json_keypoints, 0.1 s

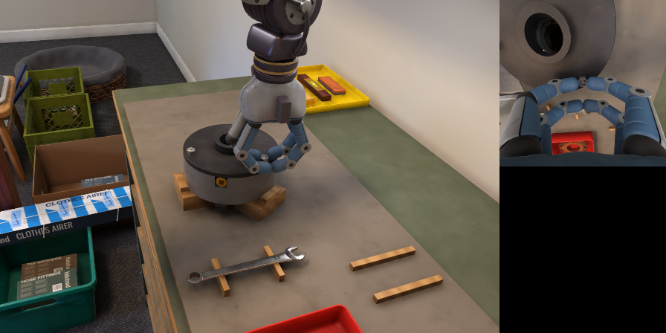R 855 133 106, 0 0 -100, 100 -8 0, 10, tips 18 -13 131, 18 13 131, -18 7 131, -18 -8 130. Base. Camera 617 -377 483, 31 77 -56, 94 -35 4
{"arm": {"points": [854.8, 132.2, 225.7, 839.7, 133.9, 105.7, 869.5, 131.6, 105.6], "thumb": [18.2, -12.6, 131.0], "index": [18.4, 13.3, 131.4], "middle": [-18.4, 7.1, 130.6], "ring": [-18.4, -7.7, 130.4]}, "base": [0.0, 0.0, 0.000]}

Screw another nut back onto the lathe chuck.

{"arm": {"points": [863.3, 135.0, 225.1, 846.3, 128.1, 105.2, 879.4, 142.7, 105.1], "thumb": [18.2, -16.5, 131.0], "index": [18.4, 17.3, 131.4], "middle": [-18.4, 12.1, 130.6], "ring": [-18.4, -12.7, 130.4]}}
